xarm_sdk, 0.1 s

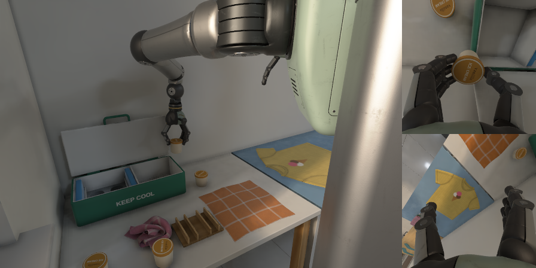R 551 104 460, 0 0 -100, 0 100 0, 126, tips 0 -75 145, 23 74 147, 0 74 147, -23 74 147. L 512 561 190, -4 5 -100, -64 76 7, 53, tips 0 35 145, 23 -31 146, 0 -36 147, -23 -29 146. Base. Camera -415 216 573, 92 22 -34, 22 -97 -3
right.set_servo_cartesian([551.3, 103.6, 459.9, -179.8, -0.1, -180.0])
right.set_gripper_position(850)
right.move_thumb(0.0, -75.3, 145.1)
right.move_index(23.0, 73.6, 146.7)
right.move_middle(0.0, 73.6, 146.7)
right.move_ring(-23.0, 73.6, 146.7)
left.set_servo_cartesian([511.7, 561.4, 190.4, 176.1, 0.0, -140.1])
left.set_gripper_position(360)
left.move_thumb(0.0, 34.7, 144.6)
left.move_index(23.0, -30.6, 146.3)
left.move_middle(0.0, -36.4, 146.8)
left.move_ring(-23.0, -29.0, 145.9)
base.move(0.0, 0.0, 0.0)

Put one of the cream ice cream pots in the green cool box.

right.set_servo_cartesian([551.3, 103.4, 460.0, -179.8, -0.2, -180.0])
left.set_servo_cartesian([477.3, 600.8, 187.9, 173.9, -0.5, -140.1])
left.set_gripper_position(262)
left.move_thumb(0.0, 25.4, 143.2)
left.move_index(23.0, -27.8, 145.9)
left.move_middle(0.0, -25.5, 145.6)
left.move_ring(-23.0, -27.3, 145.7)
base.move(0.2, 0.0, 0.0)
